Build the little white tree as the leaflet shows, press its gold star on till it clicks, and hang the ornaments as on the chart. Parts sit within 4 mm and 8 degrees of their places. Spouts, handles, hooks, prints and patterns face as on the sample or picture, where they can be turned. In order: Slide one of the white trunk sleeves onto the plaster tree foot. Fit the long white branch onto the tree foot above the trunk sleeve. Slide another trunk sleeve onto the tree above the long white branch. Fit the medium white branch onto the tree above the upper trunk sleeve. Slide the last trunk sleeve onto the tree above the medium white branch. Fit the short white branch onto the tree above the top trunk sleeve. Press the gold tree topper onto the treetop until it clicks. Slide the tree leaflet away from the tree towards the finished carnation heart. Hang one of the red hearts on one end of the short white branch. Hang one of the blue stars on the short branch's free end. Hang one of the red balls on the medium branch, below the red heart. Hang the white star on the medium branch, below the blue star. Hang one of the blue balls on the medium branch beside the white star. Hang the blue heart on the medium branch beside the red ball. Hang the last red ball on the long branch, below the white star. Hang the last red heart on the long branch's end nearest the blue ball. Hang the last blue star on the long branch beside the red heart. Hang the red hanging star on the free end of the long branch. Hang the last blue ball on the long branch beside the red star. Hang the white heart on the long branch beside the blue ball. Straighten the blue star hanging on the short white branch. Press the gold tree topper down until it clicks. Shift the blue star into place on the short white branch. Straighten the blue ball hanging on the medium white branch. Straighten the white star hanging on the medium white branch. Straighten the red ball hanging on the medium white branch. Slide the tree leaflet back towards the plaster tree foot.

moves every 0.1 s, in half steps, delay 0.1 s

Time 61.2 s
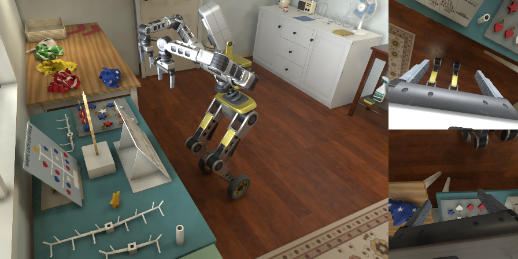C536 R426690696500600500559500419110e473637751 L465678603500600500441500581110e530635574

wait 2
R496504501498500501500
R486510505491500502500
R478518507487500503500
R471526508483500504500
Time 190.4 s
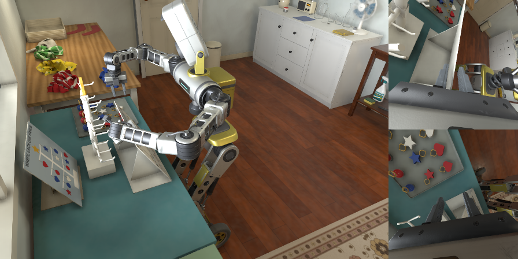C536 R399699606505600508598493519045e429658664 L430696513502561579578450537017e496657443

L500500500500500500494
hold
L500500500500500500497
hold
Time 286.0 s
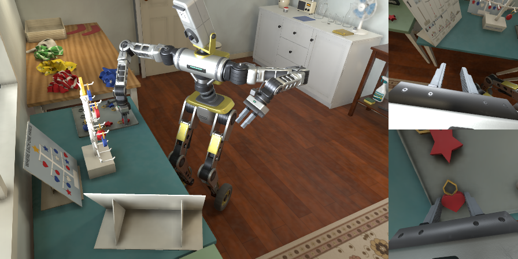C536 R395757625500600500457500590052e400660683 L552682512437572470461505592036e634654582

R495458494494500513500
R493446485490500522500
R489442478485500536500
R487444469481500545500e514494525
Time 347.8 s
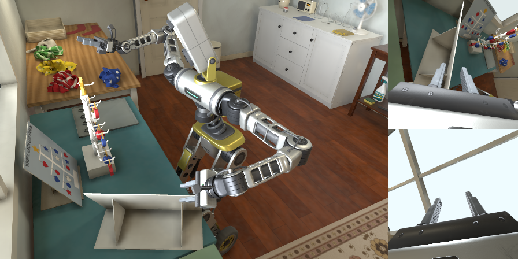C536 R372612571428467439434507575059e464631655 L491686414429561536500449586036e588656437

R501520467512470487500
R501518467515470490494e434596492
R504518464517468490500e438562483
R508522458524464490494e442532477
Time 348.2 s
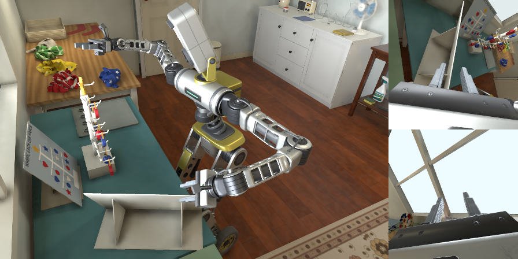C536 R372616564441481421419509558047e451652656 L491686414429561536500449586036e588656437

R509526455530462490500e438512470
R507528454534460491494
R508528457537460494500
R508526458540460497495
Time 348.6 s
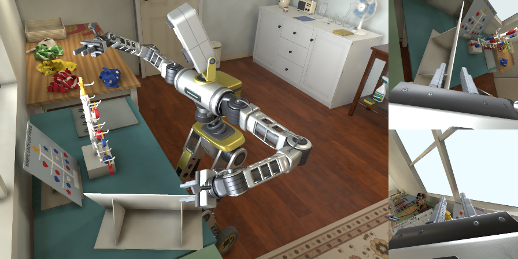C536 R374621554465502406407506535035e438656649 L491686414429561536500449586036e588657437

R507526460542462499500
R506526464543464502500
R507524467545466502500
R507522469546468505500
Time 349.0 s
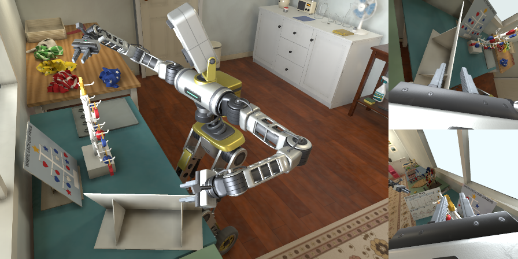C536 R375626546492531405400500508030e422653636 L491686414429561536500449586036e588657437

R506520473548468507500
R507518477548470507500e459446416
R506516479549470510500e470440415
R505510481549472512500e479440413
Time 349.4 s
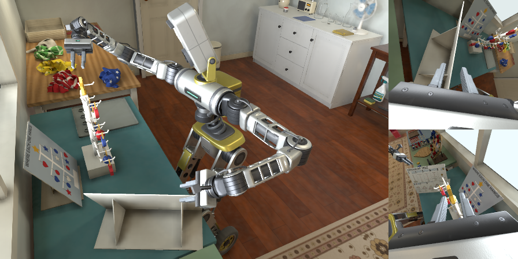C536 R376631540511562422401497484030e411645618 L491686414429561536500449586036e588656437

R503508482547472511500
R504504487541476509500
R503504490535480508500e507450440
R502502494523488507500e510456465 L500500500
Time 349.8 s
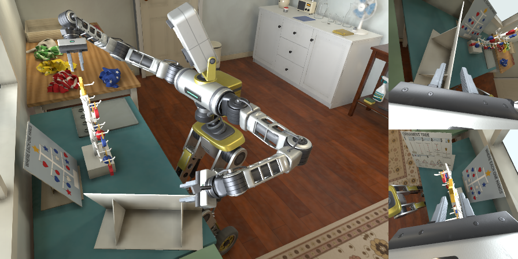C536 R377632536519585450407499463030e408633600 L491686414429561536500449586036e588656437

R501498498513494506500
R500500500
hold
hold
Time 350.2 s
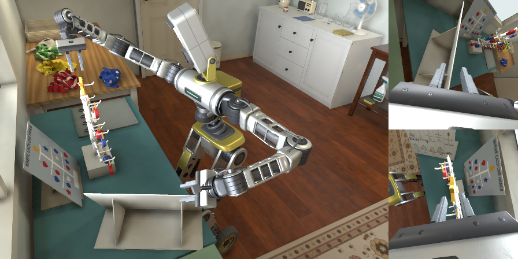C536 R377632536518591462410500457030e409627595 L491686414429561536500449586036e588656437

hold
R503508497e502496509
R506518493e502500515
R510532488e498510520
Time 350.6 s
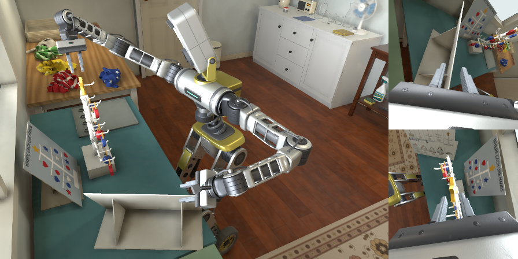C536 R378634535518591462410500457030e410627595 L491686414429561536500449586036e588656437

R511546484501500498496e496518522
R510552480
R509548482
R509540484
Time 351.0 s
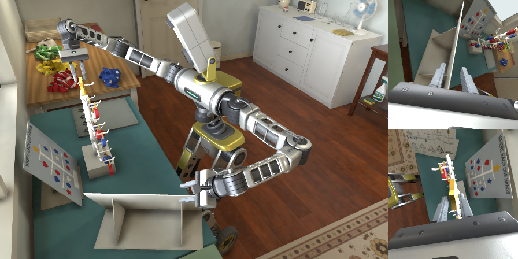C536 R380643531519591462410501457026e409630599 L491686414429561536500449586036e588656437

R508532488498500499496
R505522491
R502510494
hold
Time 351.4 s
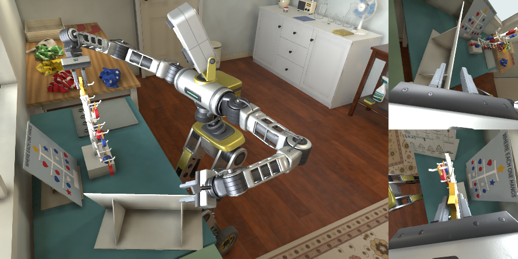C536 R381649529519590461410501457022e408633602 L491686414429561536500449586036e588656437

R500502500
R500502500502500501494
R500500500
hold
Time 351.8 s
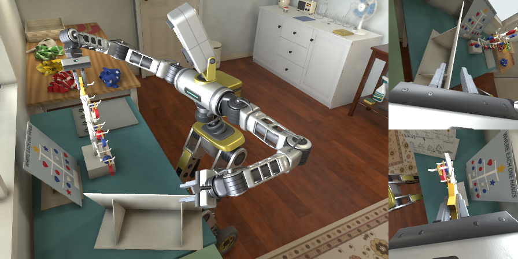C536 R381649529519591462410501457016e408634601 L491686414429561536500449586036e588656437

hold
R499500502500500500484
hold
R500500500
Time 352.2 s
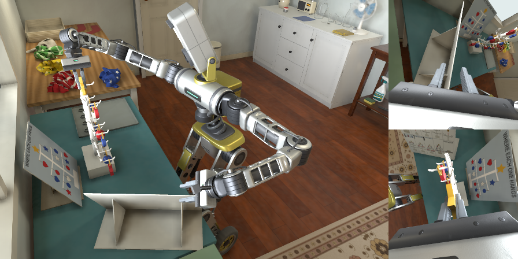C536 R381649529518591462410501457012e408633601 L491686414429561536500449586036e588656437

hold
hold
hold
hold
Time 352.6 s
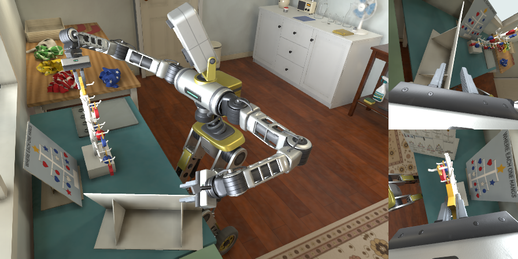C536 R381649529518591462410501457012e408633601 L491686414429561536500449586036e588656437

hold
R500506500
R500510500
R500514500
